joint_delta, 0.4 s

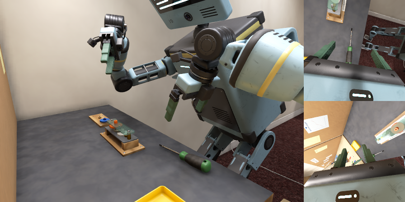R joints 102 11 -35 105 -113 99 101, 527 14 284, 34 63 -70, -33 -61 -72, 46. L joints 89 67 -38 138 -73 87 -13, 354 212 153, 4 -46 -89, -99 -14 3, 110. Torso joints 358. Base. Camera 658 641 322, -41 -88 -25, -91 42 -2

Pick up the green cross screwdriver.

R499500500501500499500500 L507493486500445543549500 T501 B500500500
